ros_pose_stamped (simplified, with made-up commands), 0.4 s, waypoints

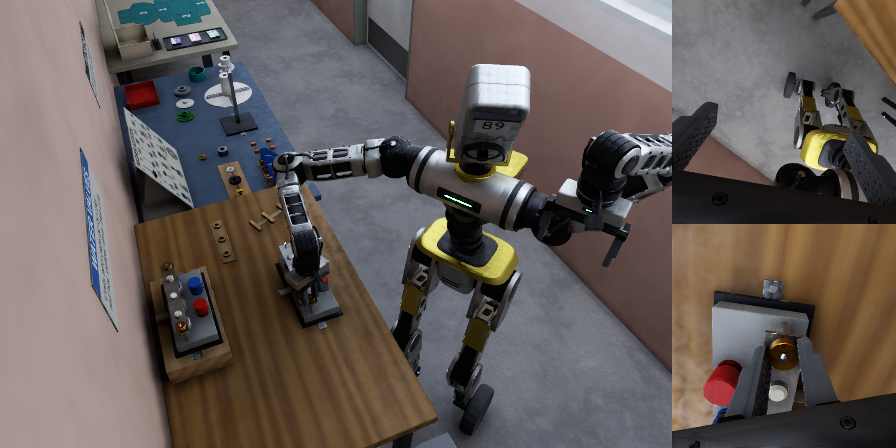R 412 -252 963, 0 0 -100, 99 -17 0, 24. L 273 296 1380, 0 0 -100, 0 -100 0, 110. Base. Camera 1062 353 2097, -56 -44 -70, -60 80 -3
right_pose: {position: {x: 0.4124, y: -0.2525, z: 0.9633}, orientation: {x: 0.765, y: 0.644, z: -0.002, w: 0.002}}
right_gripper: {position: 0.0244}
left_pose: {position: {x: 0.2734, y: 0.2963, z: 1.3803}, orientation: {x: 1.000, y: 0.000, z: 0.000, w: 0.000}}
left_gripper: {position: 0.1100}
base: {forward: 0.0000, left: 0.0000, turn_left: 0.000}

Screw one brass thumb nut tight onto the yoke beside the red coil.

right_pose: {position: {x: 0.4124, y: -0.2525, z: 0.9633}, orientation: {x: 0.760, y: 0.650, z: -0.002, w: 0.002}}
right_gripper: {position: 0.0394}
left_pose: {position: {x: 0.2735, y: 0.2962, z: 1.3803}, orientation: {x: 1.000, y: 0.000, z: 0.000, w: 0.000}}
base: {forward: 0.0001, left: 0.0000, turn_left: 0.000}
